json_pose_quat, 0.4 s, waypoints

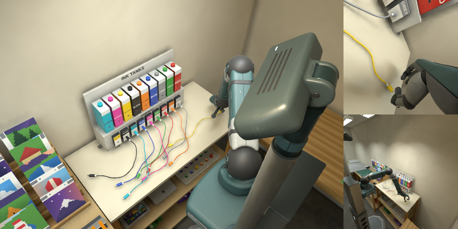R 444 -472 45, -16 -44 -88, 96 -29 -3, 14, tips 17 27 107, 17 68 108, 6 44 74. Base. Camera -110 531 1197, 46 -50 -74, -73 -68 1
{"arm": {"position": [0.444, -0.472, 0.045], "rotation": [0.133, 0.779, 0.579, -0.201], "gripper": 0.014, "thumb": [0.017, 0.027, 0.107], "index": [0.017, 0.068, 0.108], "middle": [0.006, 0.044, 0.074]}, "base": [0.000, 0.000, 0.000]}

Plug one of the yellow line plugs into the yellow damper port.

{"arm": {"position": [0.438, -0.489, 0.025], "rotation": [0.141, 0.793, 0.559, -0.198], "index": [0.017, 0.067, 0.108], "middle": [0.006, 0.043, 0.074]}}
